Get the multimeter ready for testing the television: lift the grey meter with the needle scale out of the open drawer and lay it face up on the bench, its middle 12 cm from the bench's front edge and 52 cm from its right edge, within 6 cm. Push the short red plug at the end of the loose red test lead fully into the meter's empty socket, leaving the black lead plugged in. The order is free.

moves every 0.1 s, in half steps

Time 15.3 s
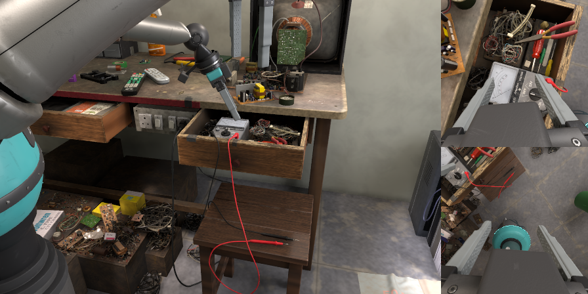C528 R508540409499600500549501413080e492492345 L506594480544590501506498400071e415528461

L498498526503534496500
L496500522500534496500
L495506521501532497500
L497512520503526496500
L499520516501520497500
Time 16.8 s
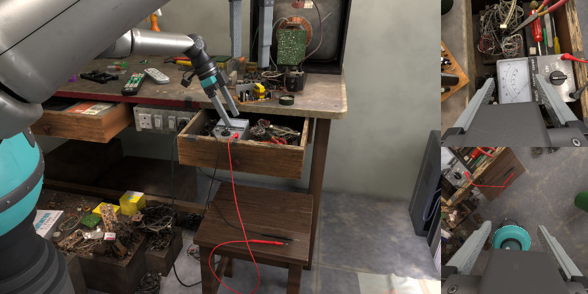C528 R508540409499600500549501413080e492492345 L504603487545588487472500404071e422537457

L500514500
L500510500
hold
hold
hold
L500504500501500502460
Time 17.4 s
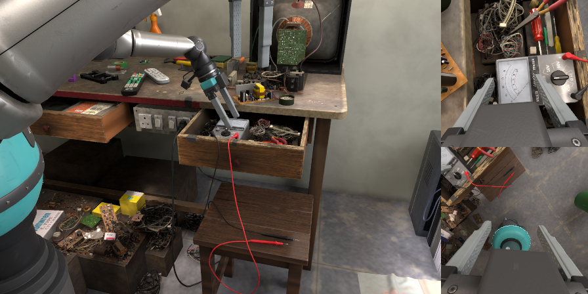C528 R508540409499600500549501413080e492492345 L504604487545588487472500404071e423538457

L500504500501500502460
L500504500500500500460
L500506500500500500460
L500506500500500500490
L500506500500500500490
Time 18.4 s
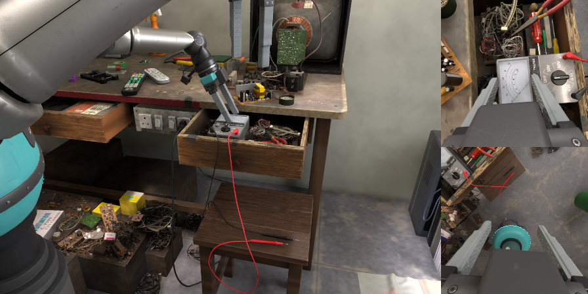C528 R508540409499600500549501413080e492492345 L504600487545588487472500404057e422537458

L500484500
hold
hold
hold
hold
L497484499e497486504
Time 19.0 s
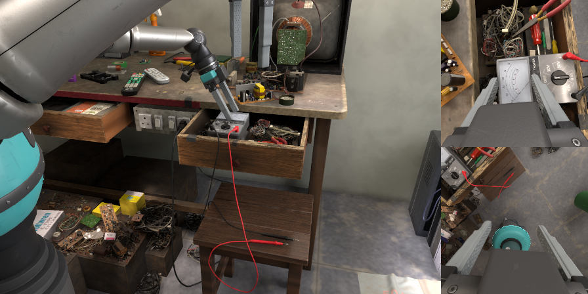C528 R508540409499600500549501413080e492492345 L504599487545588487472500404057e421536458

L494468501e490474507
L487446505e481472512
L481438507498498501500e472472510
L473446516498488501500e462470513
L464466521498478501500
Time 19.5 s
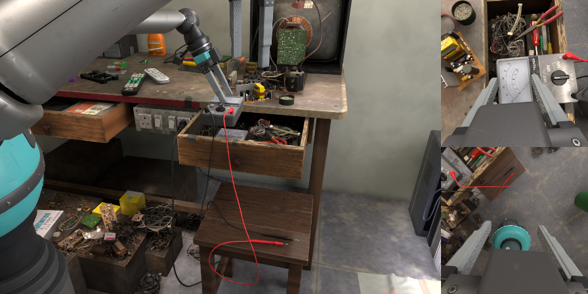C528 R508540409499600500549501413080e492492345 L499586490545589490478500402057e415528461

L456482527499470498500
L451490532499466498500
L449492533498466501500
L449494533498466501500
L449494536498466501500
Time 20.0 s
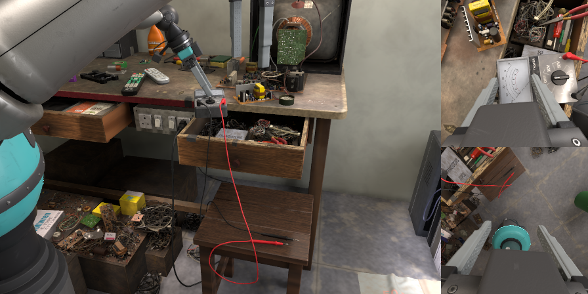C528 R508540409499600500549501413080e492492345 L485584499547588505511500401057e399526464

L449494536498466501500
L451494536500466500500
L455494539499466498500
L459496542499466498500
L463496542500466500500
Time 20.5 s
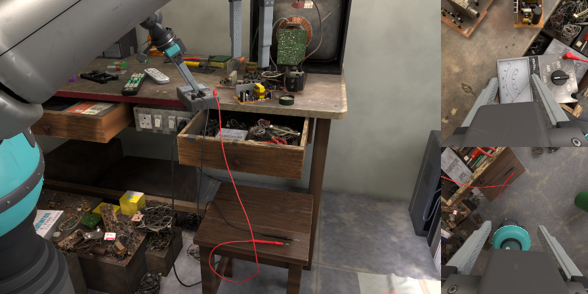C528 R508540409499600500549501413080e492492345 L473583510543588520542500409057e389525464

L466496543500466500500
L465496545500466500500e496492500
L468498548500466500500e500494500
L473496548500466500500e506496499
L476500549500466500500e513498500
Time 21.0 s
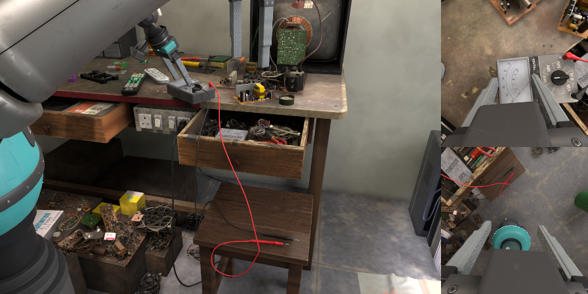C528 R508540409499600500549501413080e492492345 L464582522534588532569500428057e388524464

L479498551500464500500e522498500
L482498552499464498500e529496499
L482498552500466500500
L483498554500466500500
L484500551502466499500
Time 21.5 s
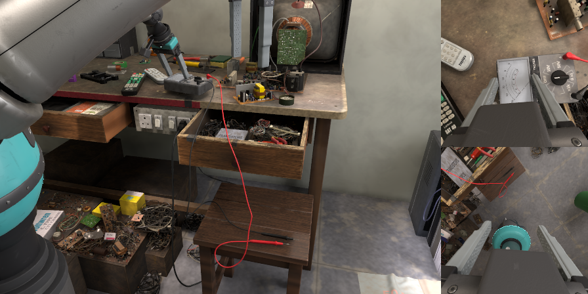C528 R508540409499600500549501413080e492492345 L459583537521589541589500455057e398524464

L485500549502468499500
L485500541502472499500
L490510528500482500500
L495520516500490500500
L499522507
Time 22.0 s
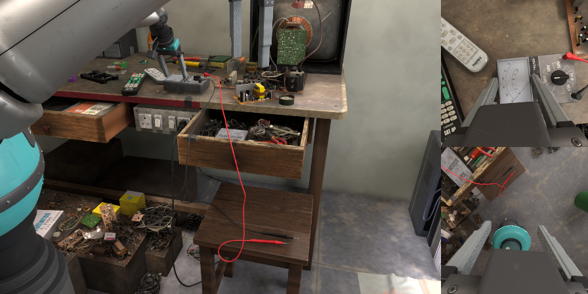C528 R508540409499600500549501413080e492492345 L456586545513589544596500472057e411527462

L499518503502500499500
L500514500
L497516499
L499516498
hold
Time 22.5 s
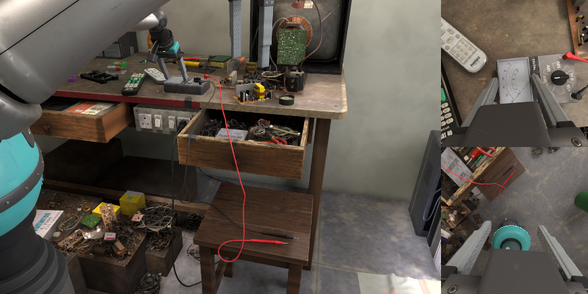C528 R508540409499600501549501413080e492492345 L456587545514588545596499472057e411529462

hold
hold
L499508498
L499500498499500503513
L497498499
hold
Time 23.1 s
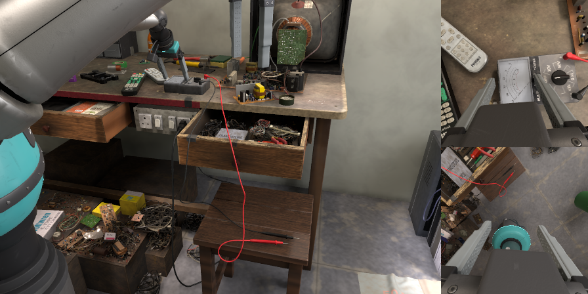C528 R508540409499600500549501413080e492492345 L456587545513588545596500472070e410528462

L500500500
L502498499
L500488500
L499476498
L497464490
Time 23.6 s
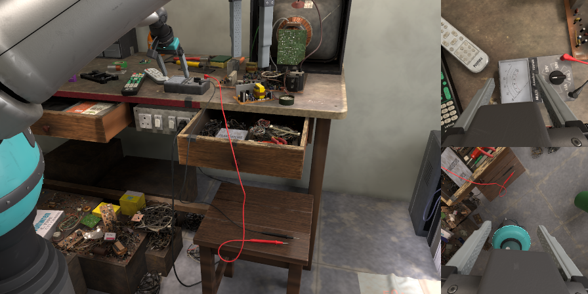C528 R508540409499600500549501413080e492492345 L456584545513588545596500472070e410527462

L493454479
L488448459
L483446446
L483450446e434474503
L486456451e450478499
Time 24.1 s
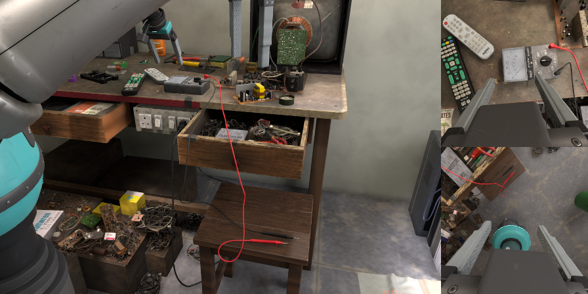C528 R508540409499600500549501413080e492492345 L453569533513588546596500472070e392519464

L490466463
L494478476
L498490488
hold
hold
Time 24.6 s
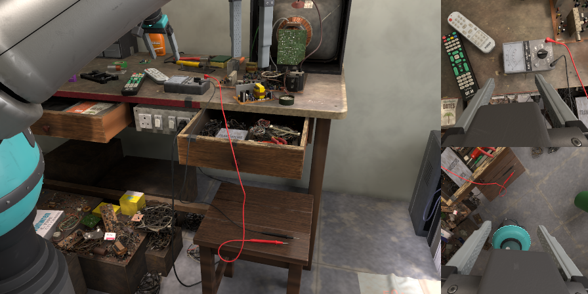C528 R508540409499600500549501413080e492492345 L451565528513588545596500472070e387518464

hold
hold
hold
hold
hold
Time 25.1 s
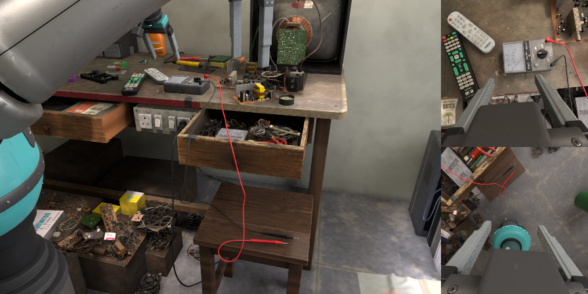C528 R508540409499600500549501413080e492492345 L451565528513588545596500472070e387518464

hold
hold
hold
hold
hold
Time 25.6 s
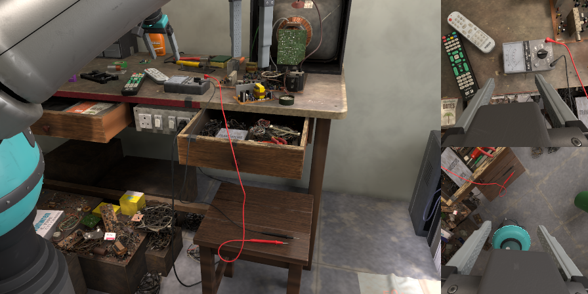C528 R508540409499600500549501413080e492492345 L451565528513588545596500472070e387518464

done
